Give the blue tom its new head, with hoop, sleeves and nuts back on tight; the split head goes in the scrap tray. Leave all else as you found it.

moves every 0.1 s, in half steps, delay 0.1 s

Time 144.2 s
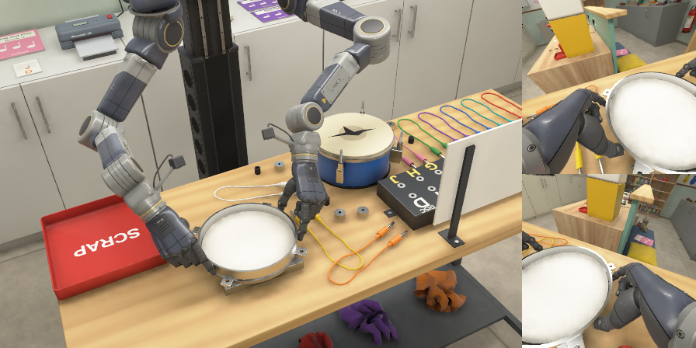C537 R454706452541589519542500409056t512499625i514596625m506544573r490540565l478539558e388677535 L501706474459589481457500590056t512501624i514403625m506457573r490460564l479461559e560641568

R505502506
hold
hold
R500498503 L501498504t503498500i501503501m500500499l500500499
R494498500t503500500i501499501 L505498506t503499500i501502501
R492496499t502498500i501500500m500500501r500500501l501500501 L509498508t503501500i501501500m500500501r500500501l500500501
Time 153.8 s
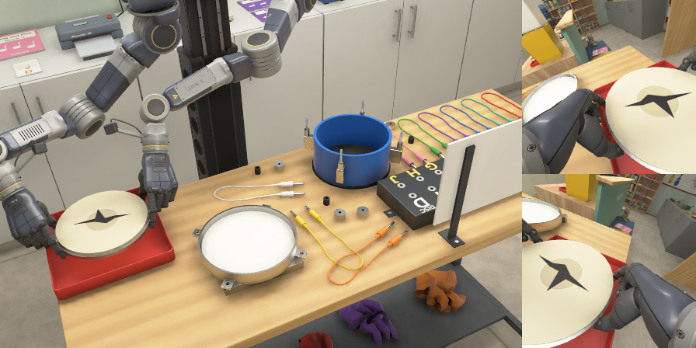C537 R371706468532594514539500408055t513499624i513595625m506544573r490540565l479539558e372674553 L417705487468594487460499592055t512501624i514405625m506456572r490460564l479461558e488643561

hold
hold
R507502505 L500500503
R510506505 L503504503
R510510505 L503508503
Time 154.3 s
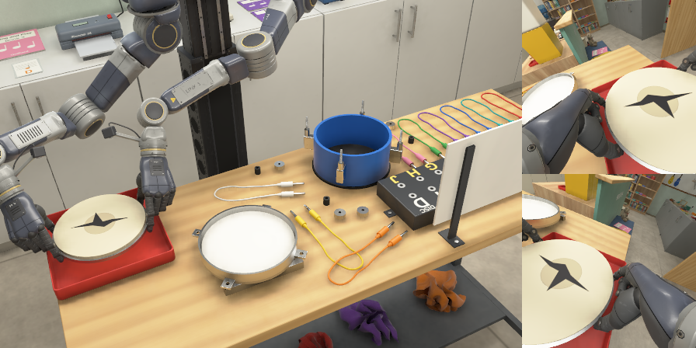C537 R371706468532594513539500408055t513499624i513595625m506544573r490540565l479539558e372675553 L417706487468594487460500592055t512501624i514405625m506456572r490460564l479461558e489643561

R507514505 L500512503
R505520503 L500518503
R505522503 L498520504
R505522506 L498520504
R505518506 L497516503
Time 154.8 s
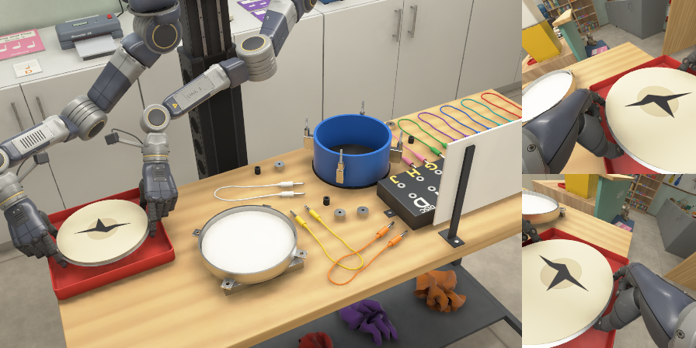C537 R371711468531594513539500408055t513499624i513595625m506544573r490540565l479539558e373676553 L417710487468594487460499592055t512501624i514405625m506456572r490460564l479461558e487646562

hold
hold
L498498504
hold
Li501502501
R503502503498498501500t502500500 L501496504500500497500t503499501i501501501
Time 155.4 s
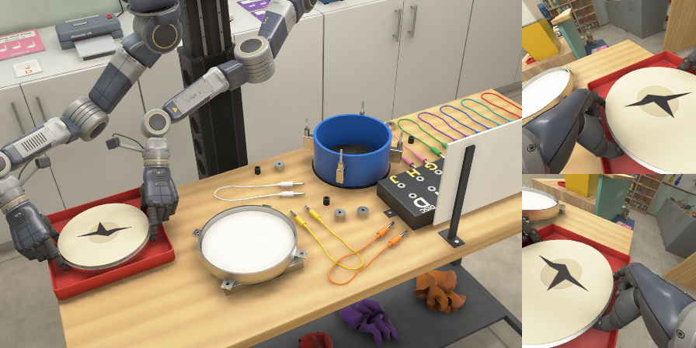C537 R371713468531594513539500408056t513499624i513595625m506544573r490540565l479539558e374676553 L417712487468594487460500592055t512501624i514405625m506456572r490460564l479461558e487647563

R500500503497498505500t502499500i502500500m500500501r500500501l500500501 L502496506502500493500t503501501i501499501m500500501r500500501l500500501
R500500503498498507500t501498500i501501500m500500502 L504496505503502495500t503502501i501498500m500500502r500500502
R497498503497500505500i501502500 L505496506503500495500
R496498501497500505500 L508496506502500493500t502501500
R494496500495500507500 L508496506502500493500
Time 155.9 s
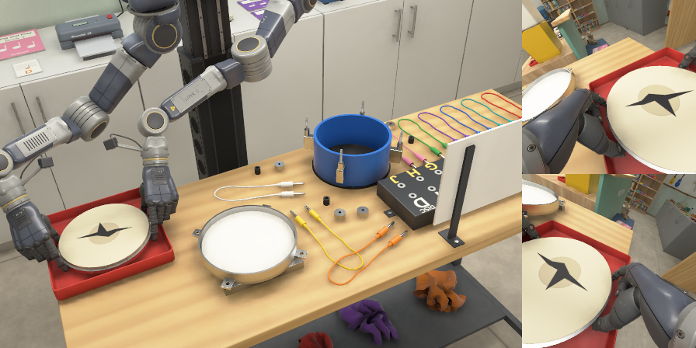C537 R370713467527596511539500408059t515497624i515597625m506544574r490540566l478539559e374677554 L418712488473596489460500592058t515503625i515403626m506456574r490460566l478461559e484646564

R494496500495500507500 L510496505503500495500
R496494501497500505500 L507492505503500495500
R498474501 L504472505
R501450502 L504450505
R513440500 L517442501
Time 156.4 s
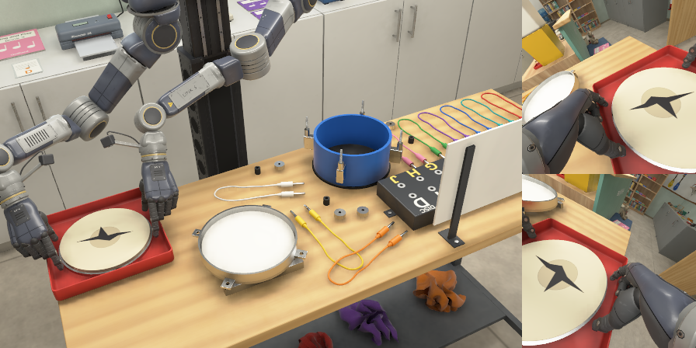C537 R369708467523597509539499408059t515496624i515597625m506544574r490540566l478539559e373676554 L420707488477597491460500592058t515503625i515403625m506456574r490460566l478461559e485643563

R531444497502500499500e489484491 L534446500498498504500e552470471
R562456489503500495500 L569456494497498505500
R589466484503498492500 L599468489498500507500
R608478481503498492500 L615480486497500508500
R611488479503500492500 L617490486497498508500e623502492
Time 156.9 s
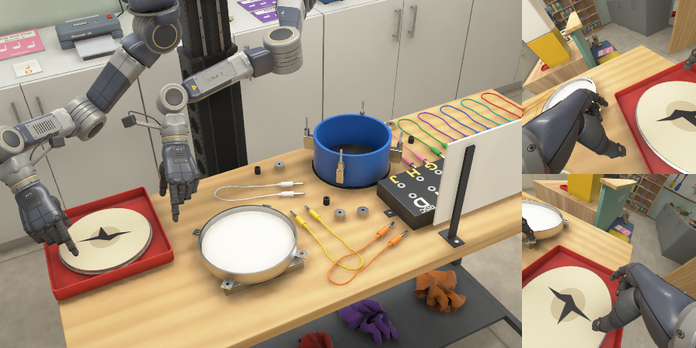C537 R388697463527596512540500408059t515496624i515597625m506544574r490540566l478539559e374676550 L440696485472595488459500591058t515503624i515403625m506456574r490460566l478461559e512638554

R609496480503500492500 L616496488498500507500e612498501
R608498481503498492500 L615500486498500507500
R609500480502498490500e526508472 L615502486497500508500
R609502480501500492500e526506472 L617504486497498508500
R609504480502500493500 L617506486497498508500
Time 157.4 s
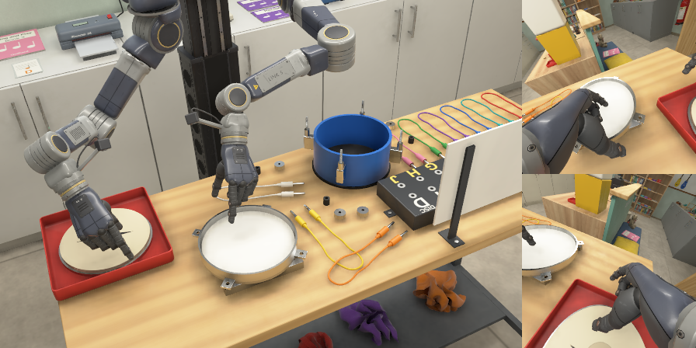C537 R418697457534593515541500409059t515496624i515597625m506544574r490540566l478539559e382679543 L471696480466593484458500591058t515503624i515403625m506456574r490460566l478461559e542640559

R609506480503498492500 L616508487497500508500e582512537
R609508480503498492500 L615508486497500508500e574510540
R604508479502500493500 L612508486495498507500e564512540
R585508485502500493500 L592508490497498505500e548510535
R560504490500500494500 L566506494498500504500e531506524
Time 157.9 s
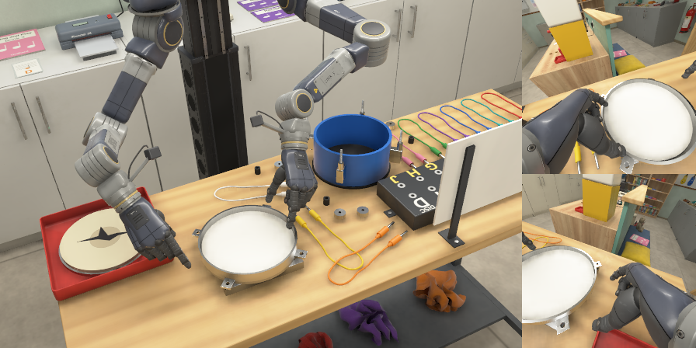C537 R446700451540590519542501409059t515496624i515597625m506544574r490540566l478539559e391679535 L501699476459589481457500590058t515503624i515403625m506456574r490460566l478461559e562643569

R531500497 L533502498
L510500502
R500498503
hold
hold
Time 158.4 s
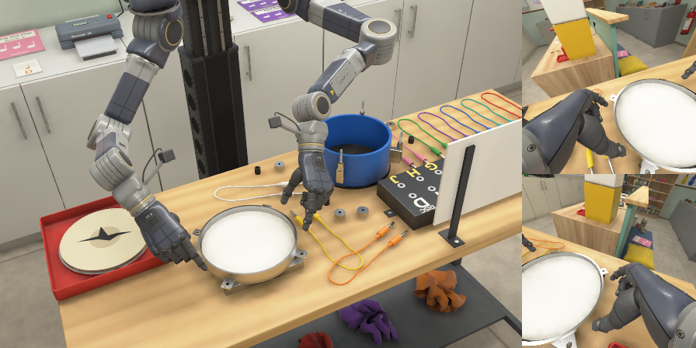C537 R450700450541589519542500409059t515496624i515597625m506544574r490540566l478539559e393679533 L505699475459589481458500591058t515503624i515403625m506456574r490460566l479461559e564643571

hold
R503498503 L503498503
L502498506
hold
R501496504
hold
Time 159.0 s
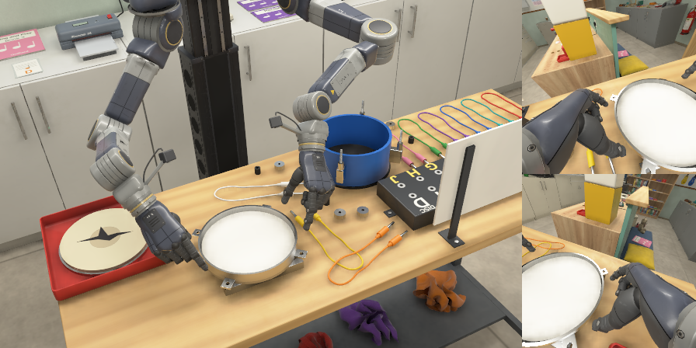C537 R451700450541589519542500409059t515496624i515597625m506544574r490540566l478539559e393679533 L505699476459589481458500591058t515503624i515403625m506456574r490460566l478461559e564643571

hold
R500510503t500509500i500491500 L500510503t500492500i500508500
R500524503t500512500i500487500 L497524503t500488500i500512500
R501534504t500502500i500498500 L497534503i500510500
R501536502t500506500i500494500m500500499r500500499l501500499 L500538503t500496500i500504500r500500499
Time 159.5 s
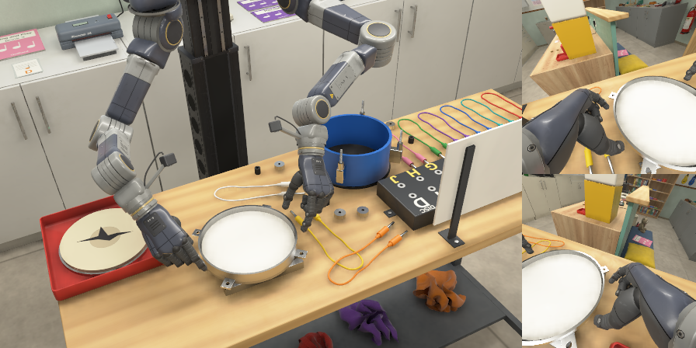C537 R450704450541589519542500409045t515505624i515588625m506544574r490540566l478539559e394681535 L505704476459589481458500591042t515493625i515414626m506456574r490460566l479461559e563646571

R501532502t500503500i500497500m500500499r500500501l501500500 L501534504i500502500r500500499
R500526503i500496500m500499500r500500501 L501528504t500496500i500505500e493510498
R501522504t500503500i500496500m500500501 L501522504t500489499i501511499m500500497r500500498l500500498
R501518504t500510500i501489500m500500498r500500498l500500498 L500516503t500499500i500502500m501500500r500500501l501500500
Rt500501500i500498500m500501500r500500499l499500500 L500508503i500495500m500500501r500500501
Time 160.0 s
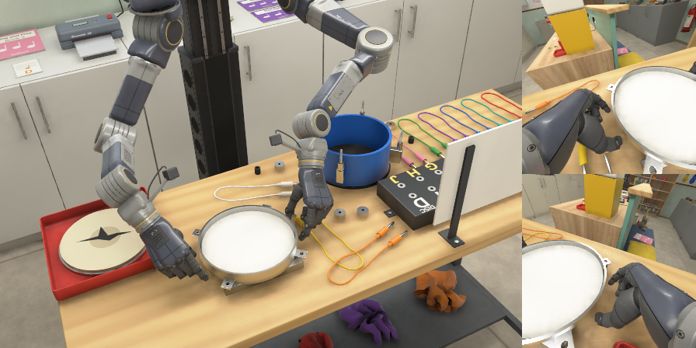C537 R451712450541589519542500409035t515511625i515580625m506543574r490540566l479539559e395683537 L505712476459589481458500591031t515486624i516423625m506456573r490460565l479461558e562650572

Ri500504500r500500501l500500501 Ll500500501
R501498502m500500501r500500501
hold
hold
R505496506i500501500 L497498500
R509496508 L492498497
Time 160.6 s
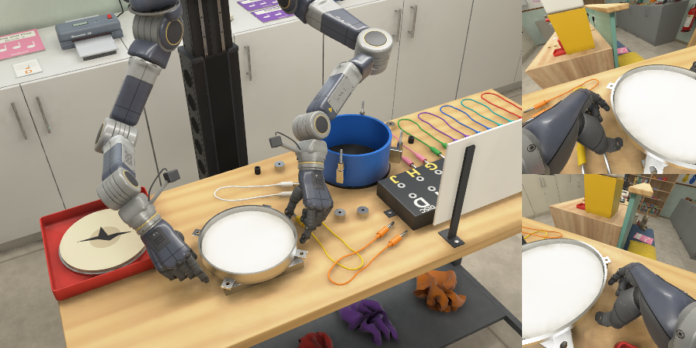C537 R451712450541589519542500409039t515510625i515584625m506544574r490540566l479539560e395683537 L505712476459589481458500591039t515490625i515416625m506456574r490460566l478461559e561650571

R512498508 L489500496
R514498507 L489500499
R512498508 L489498499
R512498508 L490498498
R508498506 L492498499
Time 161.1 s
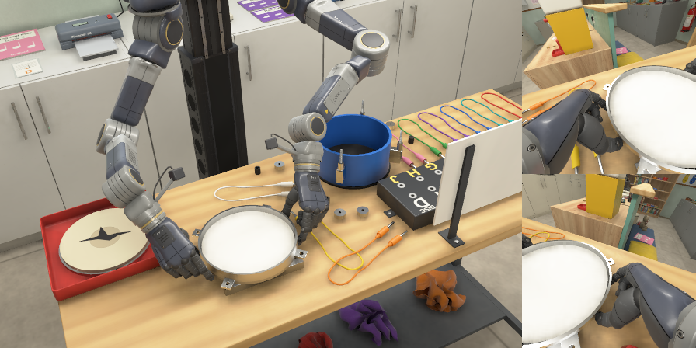C537 R454712451541589519542500409040t514509624i515584625m506544574r490540566l479539560e396684537 L502712474459589481458500591039t515490625i515416625m506456574r490460566l478461559e559650570

L494496502
R505492506 L496490501
R505482506t503500500 L497482503t502500500
R504470505i501499500e490488488 L495468504
R504460505t504500500 L495458504e506474495
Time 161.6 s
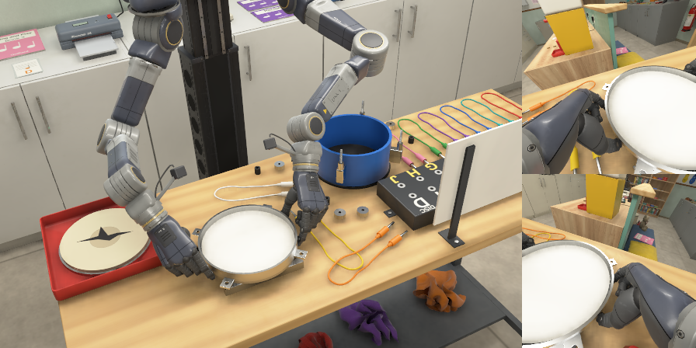C537 R454710452541589519542500409040t513509624i514585625m506544574r490540566l479539560e395683537 L502710474459589481457500590040t513491624i515415625m506456574r490460566l478461559e559649570

R504456505 L496454501t503500500
R504458505t504501500 L496458501i501501500
R504472505t504501500 L495472504t504500500
hold
Rt504501500
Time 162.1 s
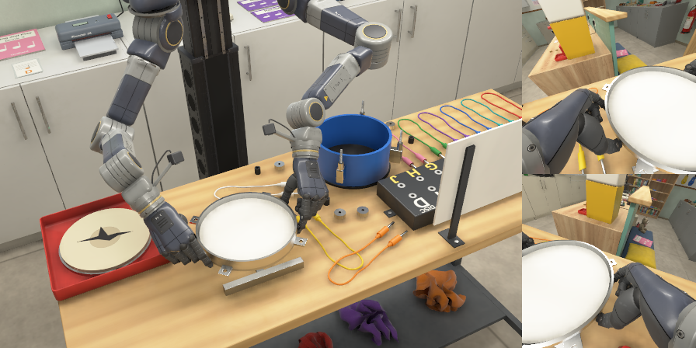C537 R454702452541589519542500409040t514509624i515584625m506544574r490540566l479539560e394681535 L502702474459589481457500590040t514491624i515416625m506456574r490460566l478461559e561645569

hold
R507492508t505501500 L498492504
R516474518i501499500 L507474515t504500500i501501501
R527454532t505501501 L519454528
R545446549 L536446548t504499500e548474535
R558450564i502499501 L548448562e560470549
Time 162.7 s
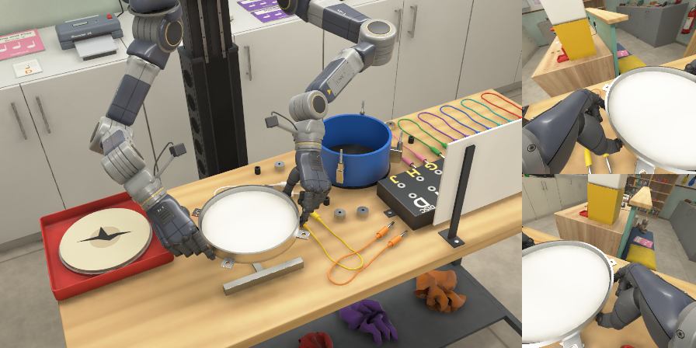C537 R457696456541589518542500409040t515509624i515584625m506544574r490540566l479539560e393681535 L505696478459589481457500590040t514491624i515416626m506456574r490460566l478461559e568641574

R563456573t505502500 L553456568t502498500i501499499m500500499e561476559
R565460573t503500500i501498500 L556460571t501498500r500500499l501500499e559480565
R567466575502500499500t501500500i500498500m500500499r500500499l500500499 L556462571i501500500e555484574
R565470576t500499500 L556468571i500502500m500500499e551486578
R565470576m500500499r500500499l500500499 L557470572e545484580
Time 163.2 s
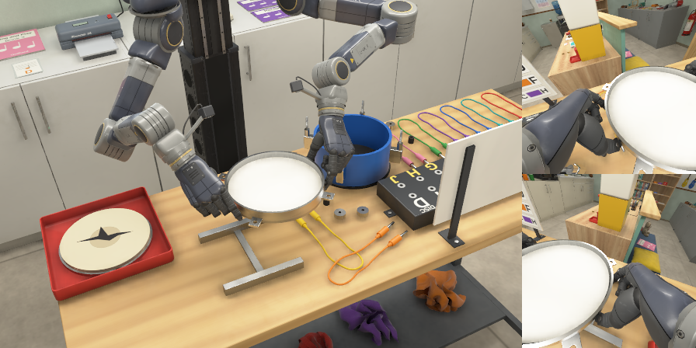C537 R473686473541589519541500409040t514508625i515584626m506544574r490540566l479539559e396683536 L521685496459589480457500590039t513490624i515414625m506456573r490460565l479461559e583636593

R566474577t501500500r500500499 L558476574e540482584
R568474576 L558474574e536482591
R566478577500500500500 L558476574e529482592
R566478577e532496475 L558478574500504500500e522482597
R566480577e536490474 L558480574e515486600
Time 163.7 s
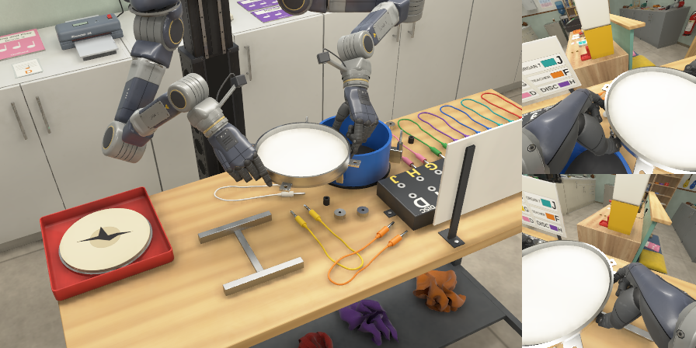C537 R490680493541589518541500409041t513508624i515584626m506544573r490540565l478539559e403684532 L538680515459589481457500590039t513490624i514415625m506456573r490460565l479461559e592632618

R566482577e543488473 L558480574e506486603
R565486579e551492470 L558486574e498492602
R566486577e555490469 L558488574e491496600
R565490576500500497500e563486472 L558490574e484502598
R565496579e565488478 L558494574e477508596
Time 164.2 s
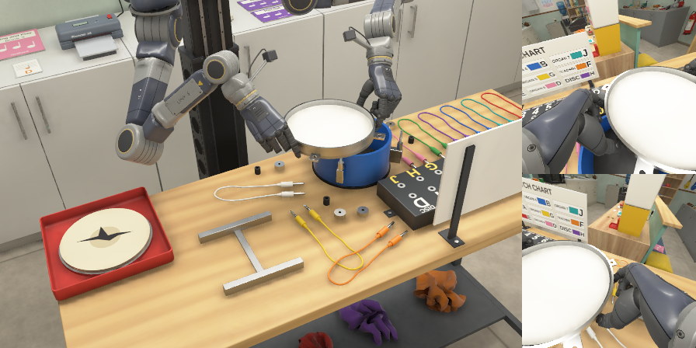C537 R508676512541589518541500409041t513508624i514584626m506544573r490540565l478539559e417681524 L555676534459589481458500591039t513490624i514415625m506456573r490460565l479461559e591630646

R564502577 L557502572e472514587
R557512567 L550514565e470526573
R547526555500500500500 L540526553500502503500e473532555
R527536535 L519534531
R510538515 L502536511500502500500
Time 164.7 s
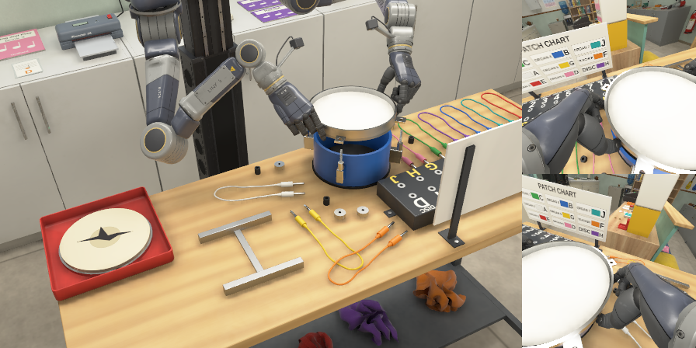C537 R522680529541589518540500408041t513508624i514584626m506544573r490540565l478539559e430681524 L570680551458589481459500591039t513490624i514415625m506456573r490460565l479461559e584636664

R501522504 L493522501
L492508499
R500500503
L493498501
hold
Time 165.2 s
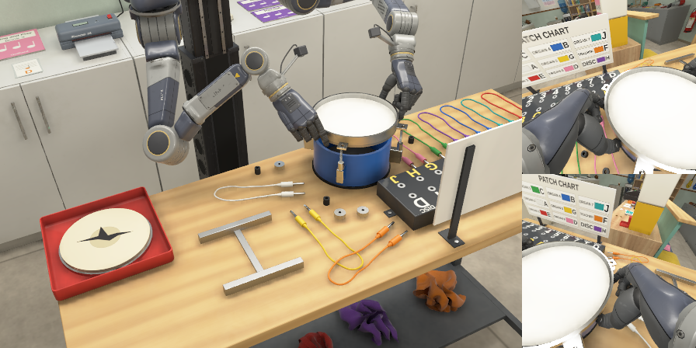C537 R523685530541589518540500408041t513508624i514584626m506544573r490540565l478539559e428683526 L571685552458589481459500591039t513490624i514415625m506456573r490460565l479461559e584638664

R497500503 L490500498
R494506502 L489506496500502500500
R497512503 L490512498
R498516504 L492516499
R500524503 L493524501
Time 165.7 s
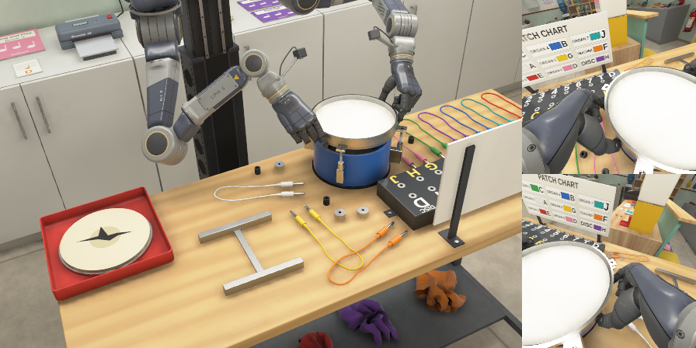C537 R522687530541589518540500408041t513508624i514584626m506544573r490540565l478539559e426685528 L570687551458589482459500591039t513490624i514415625m506456573r490460565l479461559e584640663

R500532503 L493532501
R500530503 L492528499e500510497
R500522503 L492520499
R500518503 L492518499
R500516503e493504504 L492516499
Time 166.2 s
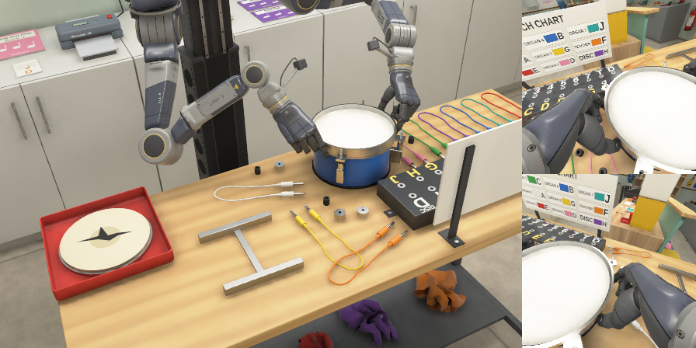C537 R522694530541589518540500408041t513508624i514584626m506544573r490540565l478539559e423689533 L570694551458589482459500591039t513490624i514415625m506456573r490460565l479461559e583643663

Re496500501 L493508501
R500502503
hold
hold
R494498500m500500499 L498498501r500500499
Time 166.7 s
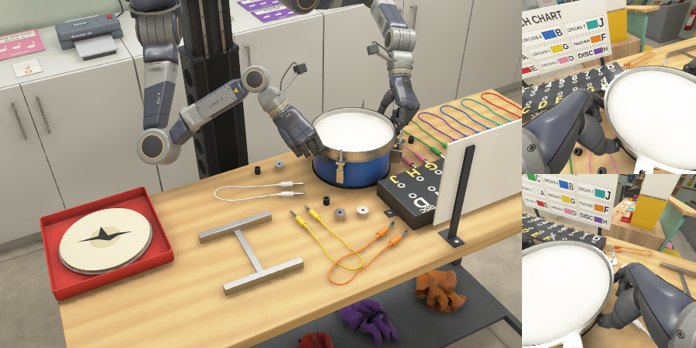C537 R522696530541589518540500408041t513507624i514584626m506544573r490540565l478539559e422689533 L570696551458589482459500591039t513490624i514415625m506456573r490460565l479461559e583644663

R490498498t502496501i500505501m500500499 L503498503t502505501i501496501
R486498496t501487500i500515500m500500501r500500501 L507498505t501515501i501486501m500500501r500500501l500500501
R485500495t501482499i500520498m500500502l500500501 L508498506t501520499i501481499
R485500495500502500500t501486498i501515497r500500501 L509498508t501515498i501486498m500500501
R486496496 L508494506t500508498m500500501
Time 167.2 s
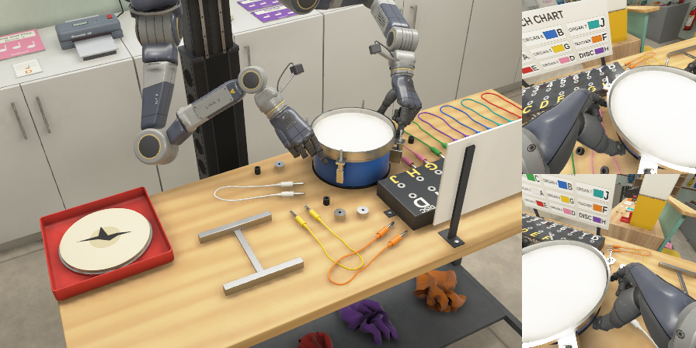C537 R520696529542589518540500408065t515492624i515602625m506544574r490540565l478539559e419690535 L572696552458589482460500591065t515507624i515398625m506456574r490460566l479461559e582645664

R490474498 L505474503t500503499
R494450500498500501500e521474460 L503450503500500497500
R494432500495500512500e550448433 L501430502505500488500e513438494
R493422498491500523500e575426422 L503420503512500477500e518412484
R492424497486500530500e586416429 L504424502514500470500e516406479
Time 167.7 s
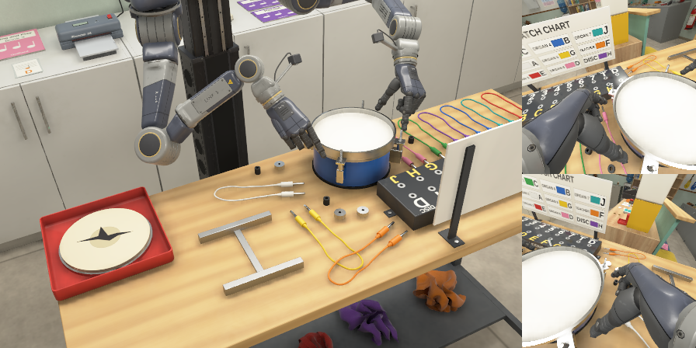C537 R518685528536592515540500408072t515488623i515606624m506544574r490540566l478539560e429679522 L574684553464592484459500591071t515512623i516396624m506456574r490460566l479461559e584632664

R490436498486500530500e579422448 L505438503512500468500e510418478
R493462501491500521500e547452472 L501464504509502479500e505450485
Re516482491
L496498501500500500500
hold
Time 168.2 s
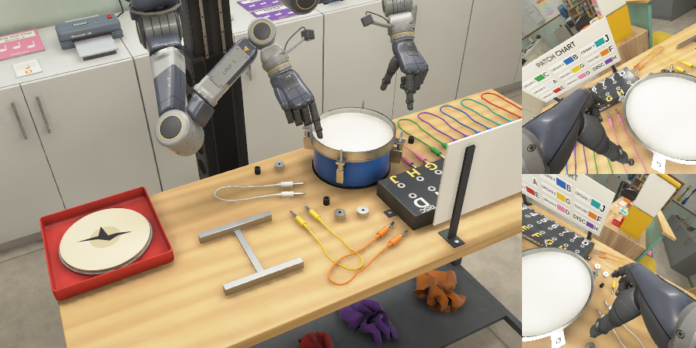C537 R516674527519598508540500408072t515488623i515606624m506544574r490540566l478539560e440668515 L576674554481598492460500592071t515512623i516396624m506456574r490460566l479461559e585621661

hold
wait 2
R496500501
R494500500 L494500500
R494500500
L496498501
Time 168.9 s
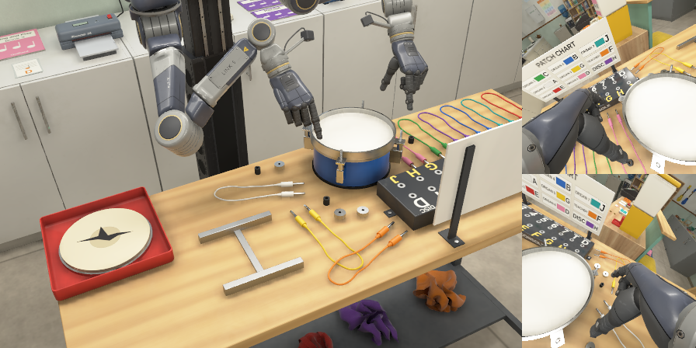C537 R516674527519598508540500408072t515488623i515606624m506544574r490540566l478539560e439669515 L576674554481598492460500592071t515512623i516396624m506456574r490460566l479461559e586621661

hold
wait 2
Li501498499m500500505
Li504498499m499494524
Li507497500m499470544
Li507496499m500447541
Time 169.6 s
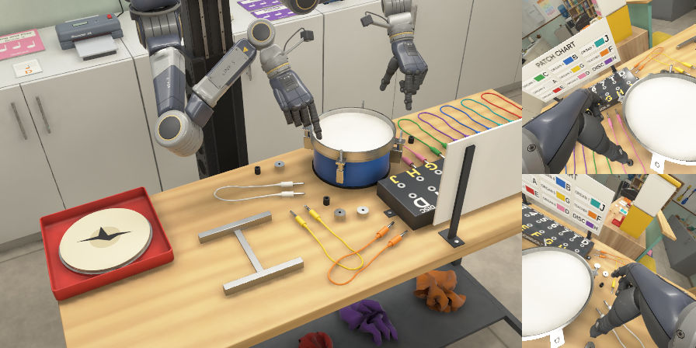C537 R516674527519598508540500408072t515488623i515606624m506544574r490540566l478539560e439669515 L576674554481598492460500592074t515512623i520397625m505449603r490460566l479461559e586621661

Li504497499m501446523
Lm502466505
hold
hold
Lm500499500
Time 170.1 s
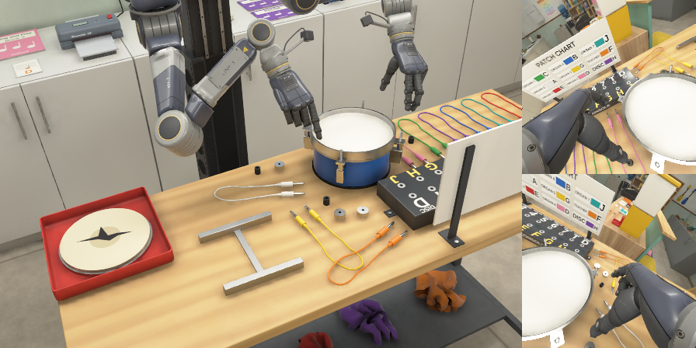C537 R516674527519598508540500408072t515488623i515606624m506544574r490540566l478539560e439669515 L576674554481598492460500592096t515512623i524394624m507394625r490460566l479461559e586621661

Ri501500500m500500503
Ri503500500m499504520
Ri506500501m499521541
Ri507500501m500553544
Rm501554527
Rm501539507
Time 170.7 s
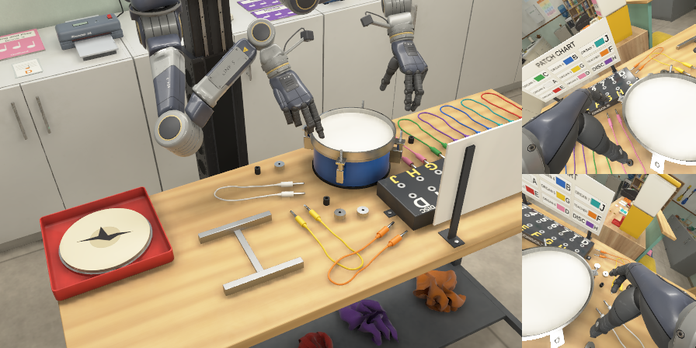C537 R516674527519598508540500408094t515488623i523605624m506590625r490540566l478539560e439669515 L576674554481598492460500592096t515512623i524394624m507394625r490460566l479461559e586621661

Rm501516500
hold
hold
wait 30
R480516507498488501500t499504501i500496500m500496500 L504514505500502497500t500491501i500508501m500505500
R461534513497474505500t499511501i500488500m500488500 L512532511503502495500t500483501i500516501m500512500
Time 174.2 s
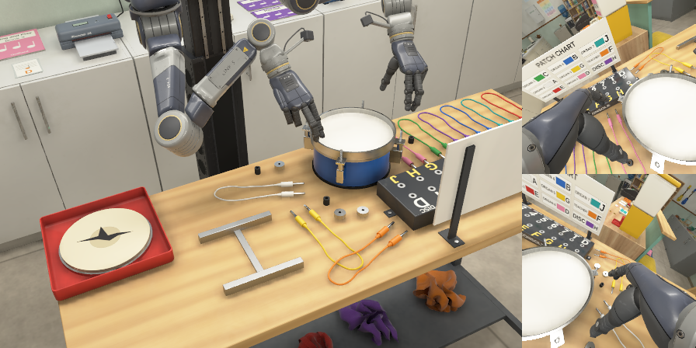C537 R515675527519598508541500409096t516488623i524604625m507606625r490540566l478539560e437670516 L576675554481598492460500592096t515512623i524395624m507394625r490460566l479461559e585622661

R442552515495460510500t500514501i500490500m500488500 L521552519505502490500t500485501i500514501m500512500
R430564520494452511500t500512500i500494499m500488500e387540531 L527564522505504488500t500487500i500512500m500512500e497522508
R424570525491448511500t500511500i500491499m500488500e373538546 L531572524504506486500t500486500i500512500m500512500e497524508
R426570527491448511500t500512500i500490500m500488500e369528557 L534572524504506486500t500486500i500511500m500512500e497526508
R427570526489448509500t500513500i500489500m500488500e368510564 L534572524504504486500t500488500i500512500m500512500
